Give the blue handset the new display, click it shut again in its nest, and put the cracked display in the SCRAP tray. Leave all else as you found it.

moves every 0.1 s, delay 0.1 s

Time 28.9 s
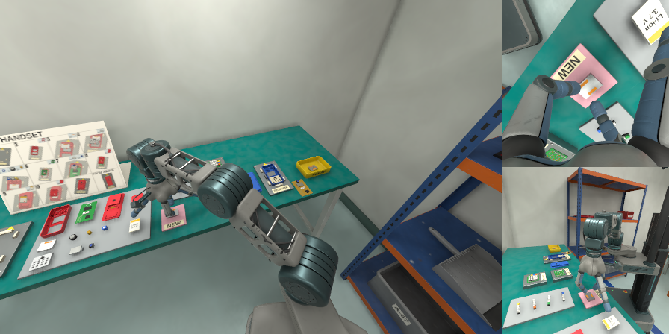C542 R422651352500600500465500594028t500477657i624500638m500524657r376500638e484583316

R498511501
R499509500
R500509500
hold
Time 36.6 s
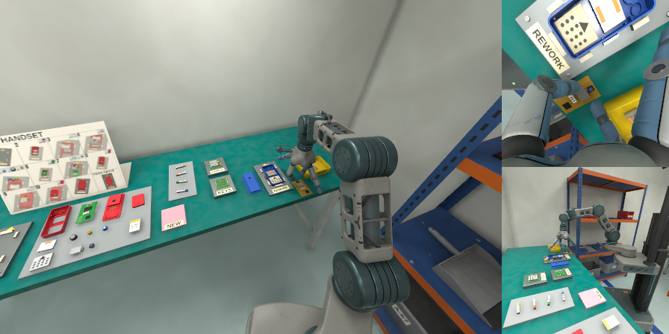C542 R553652395500600501588500547030t500475658i624500638m500524657r376500638e561567326

R505508497500509500500
R501503499
R501500500
hold
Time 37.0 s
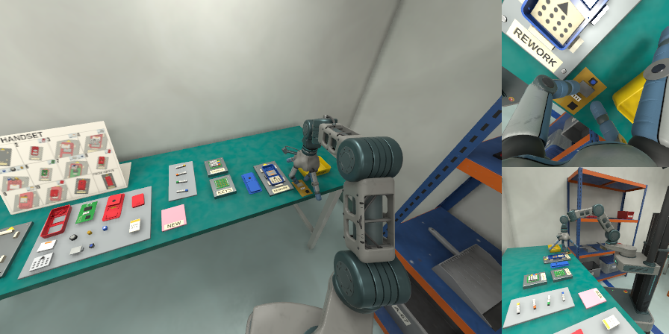C542 R555655394500600500593500536030t500475658i624500638m500524657r376500638e561567326

hold
hold
R499507500
R499513499
R500514499
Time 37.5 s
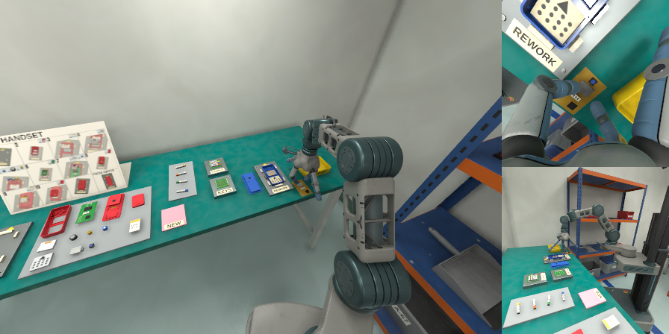C542 R555656394500600500593500536030t500475658i624500638m500524657r376500638e561568326

R500509500
R500504500
hold
hold
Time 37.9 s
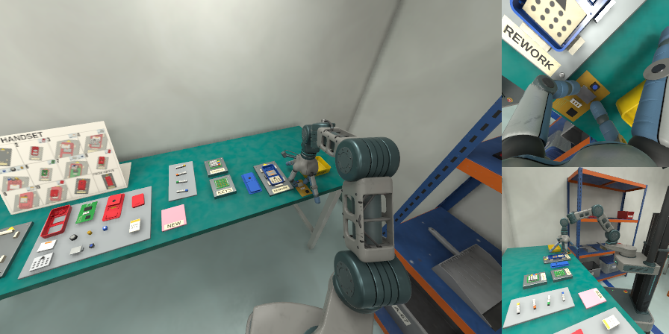C542 R555659394500600500593500536029t500476658i624500638m500524657r376500638e561568327

Rt500505500m500496500
hold
Rt500505500m500495500
Rt500505500m500495500
Rt500501500m500495500
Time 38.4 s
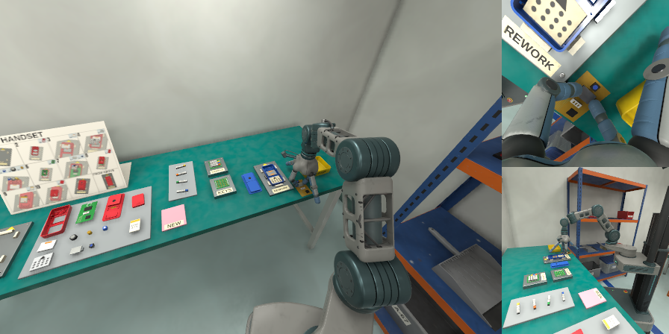C542 R555659394500600500593500536020t500481658i624500638m500520658r376500638e561568327

Rt500503498i499500500m500495497
Rt500508496i497500503m500490495r503500503
R500502500i493500506m500490495r505500505
Rt500507498m500492497r506500506
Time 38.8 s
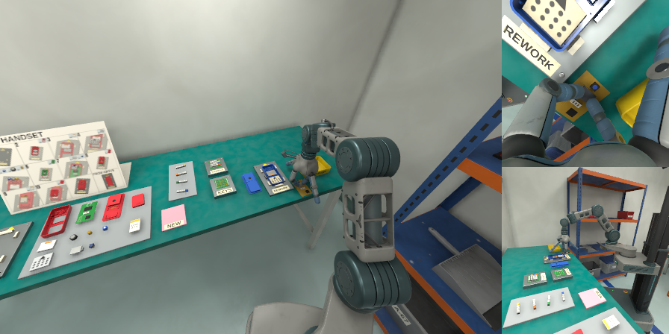C542 R555659394500600500593500536011t500485656i621500641m500515656r379500641e561568327

Rt500507498i493500505m500491496r506500505
Rt500507497i493500505m500489495r505500504
Rt500508496i493500505m500488494r505500504
R501501500i493500505m500487493r504500503
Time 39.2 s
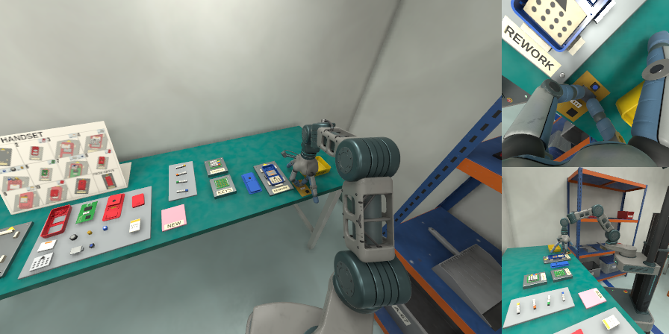C542 R555659394500600500593500536011t500486656i611500648m500516656r386500647e561568327

R501499500t500509495i493500505m500486492r504500503
Ri493500504m500486493r503500502
R500496501
R498488501i496500502r502500502
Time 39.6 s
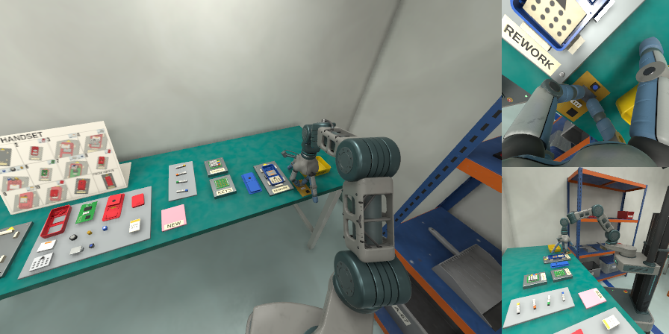C542 R555659394500600500593500536011t500486656i604500653m500516656r389500649e561568327

R494481502i495500503r504500502
R481477507501500500500
R467477513
R456484518r505500503
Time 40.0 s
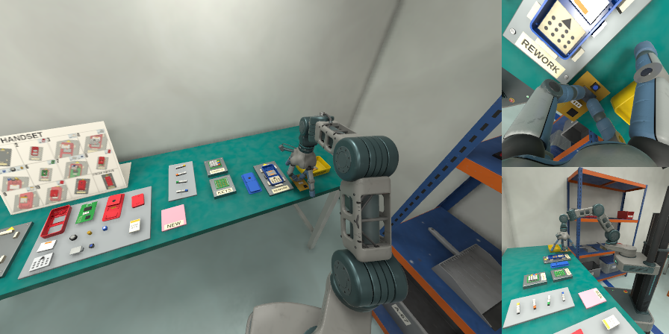C542 R547650397500600501593500536011t500486656i600500655m500516657r393500651e557567327

R452494520r507500504
R453501519e472518521
R459503517499500500500
R471505512499500500500
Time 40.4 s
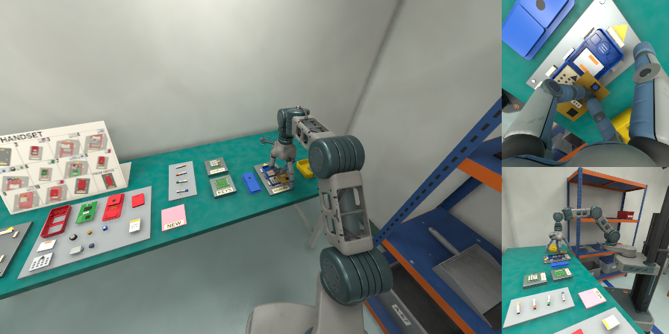C542 R528648405500600500593500536011t500486656i599500656m500516657r400500655e545574335

R483506507
R493504503
hold
hold
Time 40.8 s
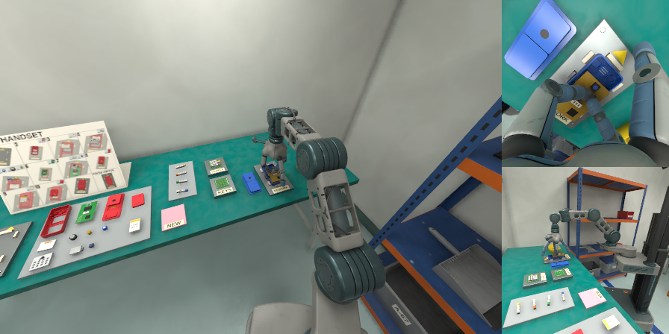C542 R523650407500600500593500536011t500486656i599500656m500516657r400500655e541576338

hold
R500502499
R500506500
R500507500
R500506500
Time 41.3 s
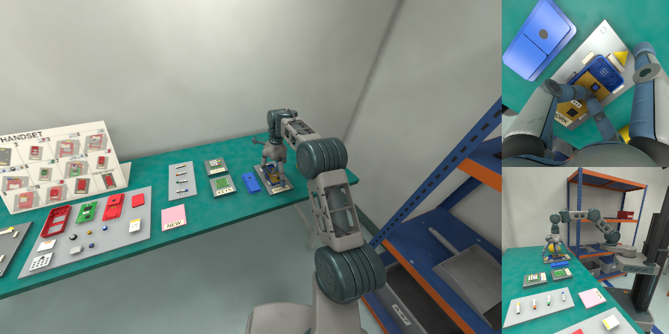C542 R523652407500600500593500536011t500486656i599500656m500516657r400500655e541577338

R500504500
R500504500
hold
hold
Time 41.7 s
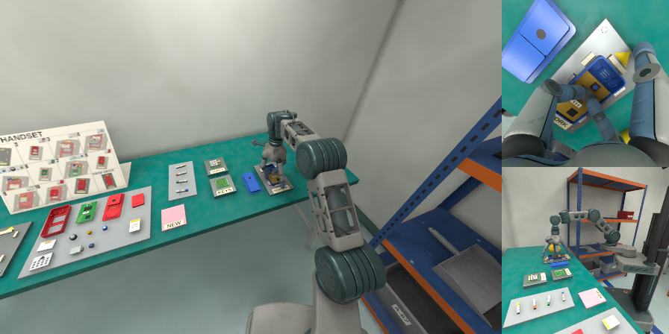C542 R523653407500600500593500536011t500486656i599500656m500516656r400500655e541577338

Ri501500499r501500500
R500501500t500505497i507500496m500490495r494500497
Rt500498500i514500492m500499499r485500491
R500500500t500491501i517500489m500507501r483500489
R500494500t500483501i513500490m500516501r482500486
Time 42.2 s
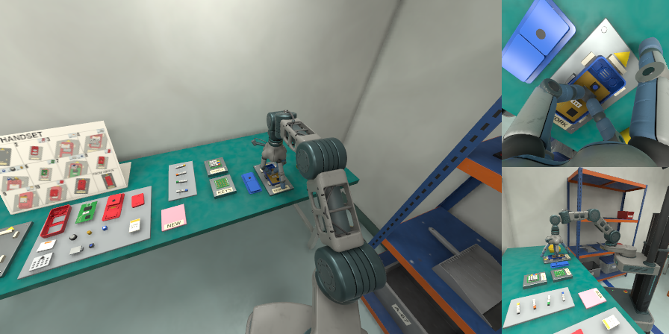C542 R523653407500600500593500536019t500480657i614500647m500519656r386500646e541577338

R499489499t500484501i508500493m500518501r489500491
R491487495500501500500t500492501i506500495m500510501r493500494
R481489490i506500495m500503500
R468493485t500501500m500499500
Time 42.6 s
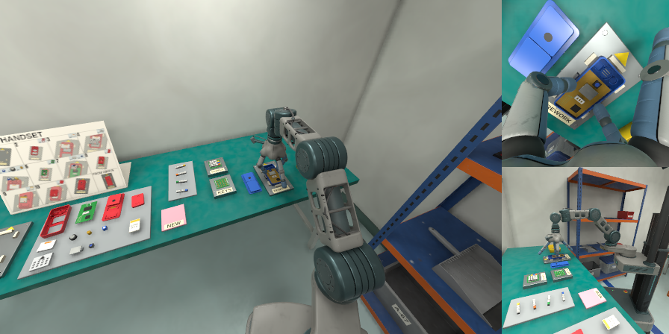C542 R519649405500600500594500535044t500469658i621500641m500532657r377500639e540575336

R459497481i503500497r499500499
R458502479
R463506481
R476509488
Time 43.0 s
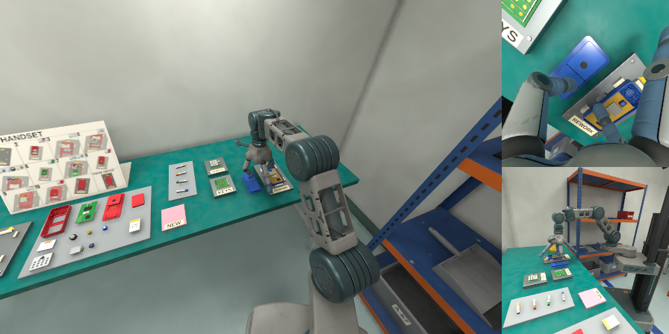C542 R502649396500600500594500535042t500469657i624500638m500531657r376500638e532572332

R487510494
R496507498
hold
hold
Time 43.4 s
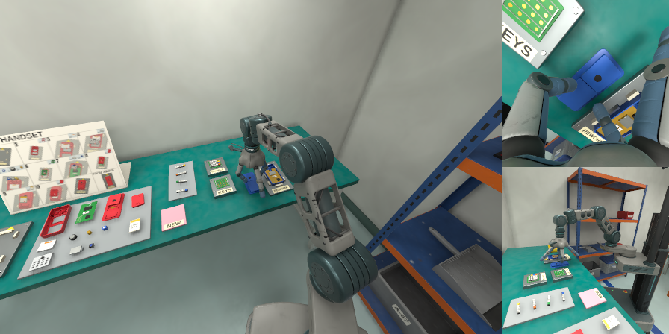C542 R499652395500600500594500535042t500469657i624500638m500531657r376500638e530572331

hold
R500499500500501500500
R500501500
R500507500
R500513500
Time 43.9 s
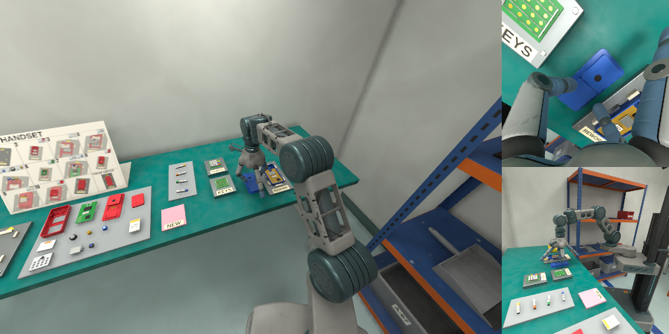C542 R499652395500600500594500535042t500469657i624500638m500531657r376500638e530572332

R500513500
R500509499
R500505500
hold
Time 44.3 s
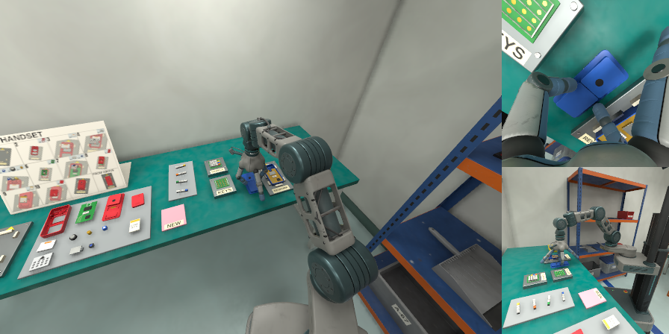C542 R499657394500600500594500535042t500469657i624500638m500531657r376500638e530573332

R500500500
Rt500505500m500496500
hold
Rt500499500m500496500
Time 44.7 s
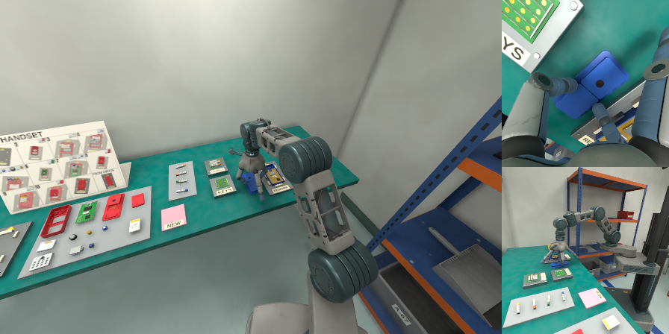C542 R499657395500600500594500535039t500472658i624500638m500530658r376500638e530573332

Rt500504498i499500501m500493497r501500501
Ri497500502m500492497r505500504
Rt500507498i496500503r506500505
Rt500505499i495500504m500494498r506500505
Rt500504499i495500504m500494498
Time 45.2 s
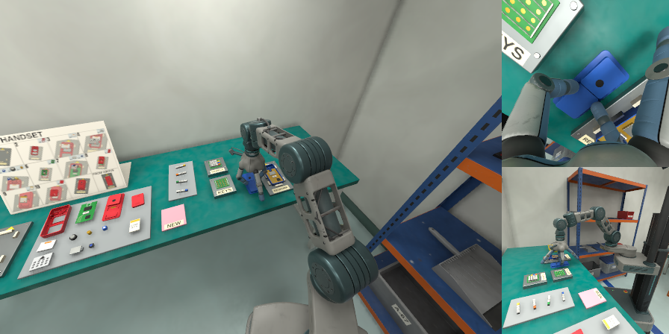C542 R499657395500600500594500535030t500475656i621500641m500525656r381500642e530573332

Rt500504499i495500504m500494498r505500504
Ri495500504m500493498r506500504
R500500500t500504498i494500504m500492497r506500504
R500499500t500504498i494500504m500491496r506500504
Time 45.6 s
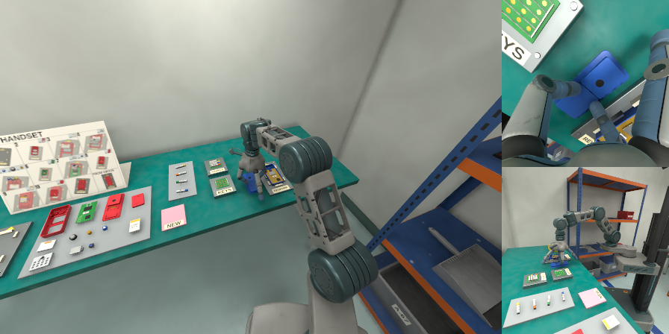C542 R499657395500600500594500535027t500477656i615500646m500523656r387500647e530573332

R500498500t500505498i494500504m500490496
R501495500t500506497i495500503m500489495r505500503
R503487501t500507497i495500503m500488494r505500503
R508479503t500508497i495500503m500487494r505500503
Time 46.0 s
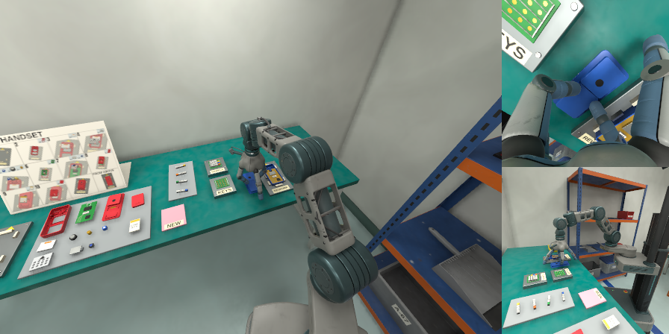C542 R499655394500600500594500535027t500477656i608500650m500523656r392500650e530573332

R524477509t500509496i495500503m500486493r505500503
R539479515i495500503m500484492r505500503e522501504
R547488518500499500500t500510495i495500503r505500503
R546497517
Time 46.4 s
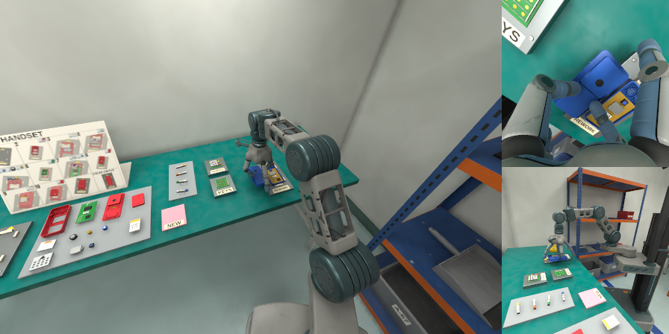C542 R511646399500600500594500535026t500477656i602500653m500523656r398500654e538572333

R534502513i496500502r503500501
R521504508
R510502504
hold
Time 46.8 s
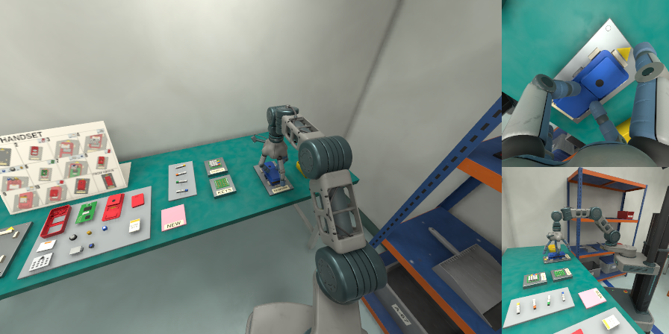C542 R524647404500600500593500536026t500477656i598500655m500523656r402500655e543574335

hold
hold
hold
R499503500
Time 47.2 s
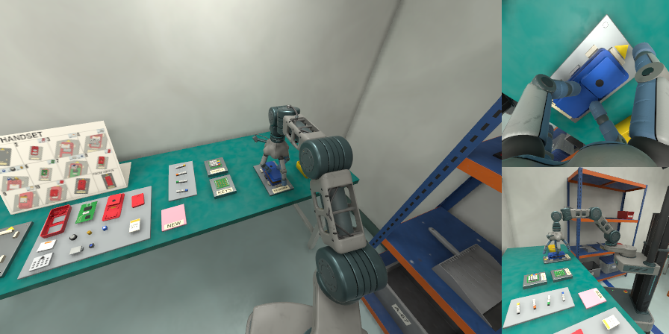C542 R524647404500600500593500536026t500477656i598500656m500523656r402500655e543574335

R500506500
R500508500
R500507499
hold
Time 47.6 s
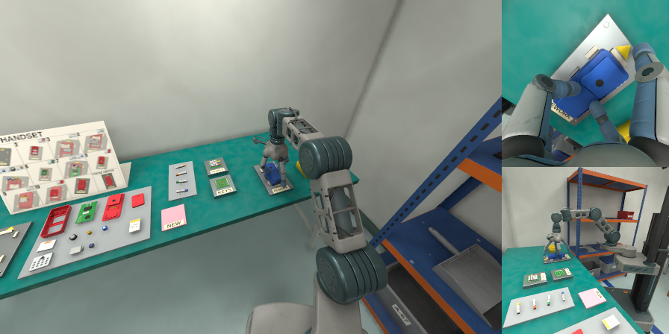C542 R524650404500600500593500536026t500477656i598500656m500523656r402500655e543574335

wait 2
R500505500t500516492m500475486
R500508500t500517491m500473484
R500511500
R500513500r501500501
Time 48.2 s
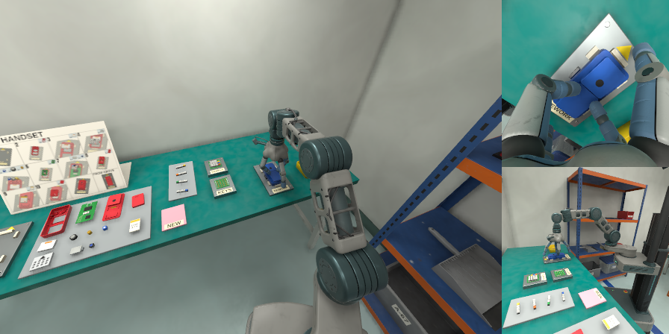C542 R524650405500600501593500536026t500477655i598500656m500523656r402500655e543574336

R500515500
R500516500
hold
R500514500
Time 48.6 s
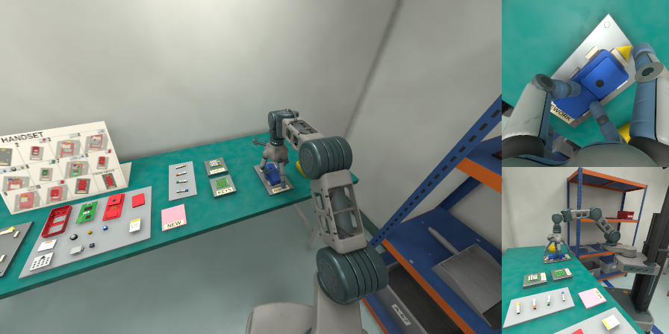C542 R524650405500600502593499536027t500477655i598500656m500523655r403500656e542574336

R500510500
R500505500
R500501500
R500499500
R500498500
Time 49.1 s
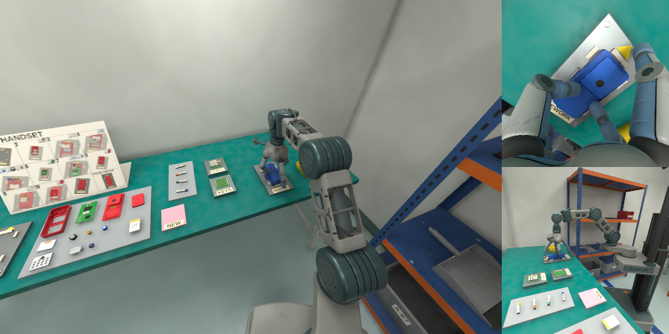C542 R524650404500600500593499535027t500477655i598500656m500523655r403500656e542574335

hold
hold
R500499500t500512494i502500499m500478488r497500498
Rt500489502i512500493m500504500r487500493
R500492500t500463503i519500488m500535503r481500488
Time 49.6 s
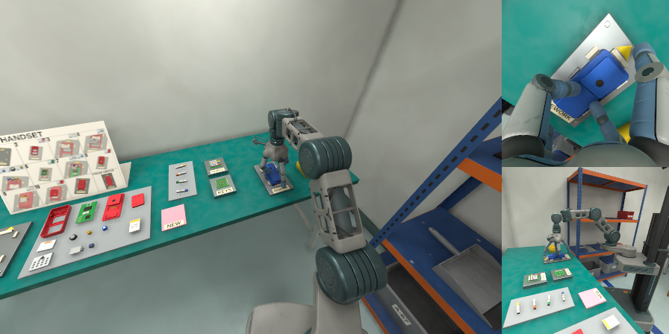C542 R524650404500600500593500535027t500477655i601500654m500523655r399500654e542574335

R500483499t500454502i522500485m500547502r477500484
R500472497505500501500t500467500r484500488
R501463495511500502500i509500493
R502461491519500502500
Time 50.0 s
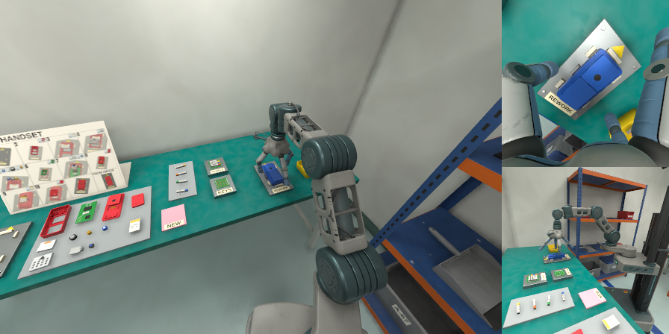C542 R524639404499600508593498536116t500432658i622500640m500567658r377500639e544568329

R502465490525500503500
R502469488528500504500m500501500
R502472487528500504500
R502474486526500503500
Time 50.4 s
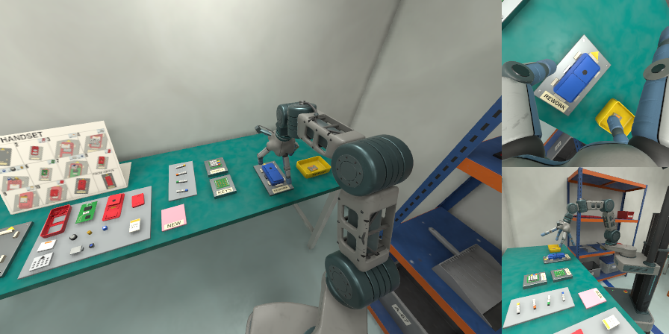C542 R524625400494589546594490533119t500431658i624500638m500569657r376500638e554556304

R502476485523500502500
R502480486515500502500
R501486489507500501500
R500493495
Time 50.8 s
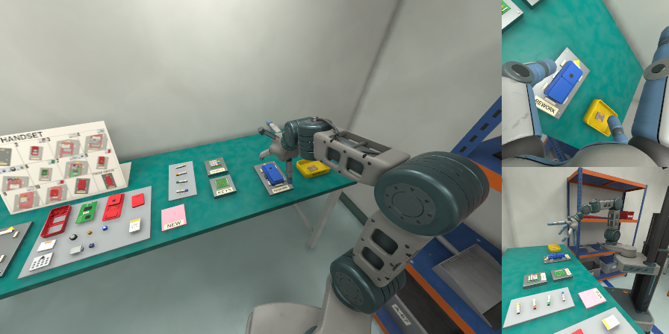C542 R525616395491575566594485530119t500431658i624500638m500569657r376500638e562553289

R499498498500500500500
hold
hold
hold
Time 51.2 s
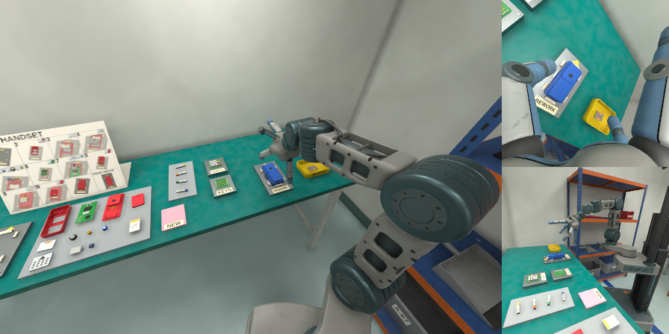C542 R525615394491575566594485530119t500431658i624500638m500569657r376500638e562553288

hold
hold
hold
hold
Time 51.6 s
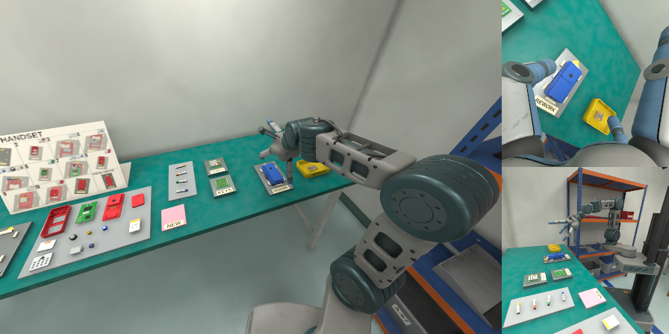C542 R525615394491575566594485530119t500431658i624500638m500569657r376500638e562553288

hold
hold
hold
hold
